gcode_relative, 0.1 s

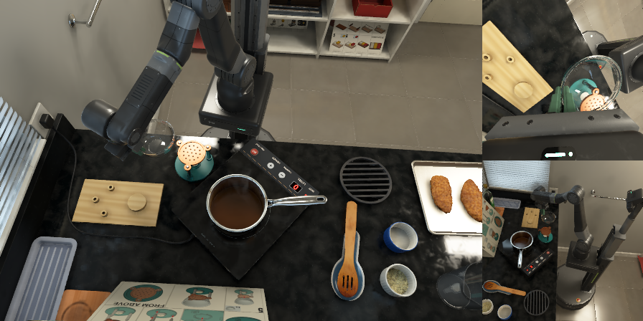R 476 -196 158, -19 7 -98, -92 33 20, 3. Base. Camera 868 199 1010, -45 -9 -89, -24 97 3

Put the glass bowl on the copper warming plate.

G91 G1 X-2.0 Y22.8 Z6.9 A0.0 B0.0 C0.0 S0.0
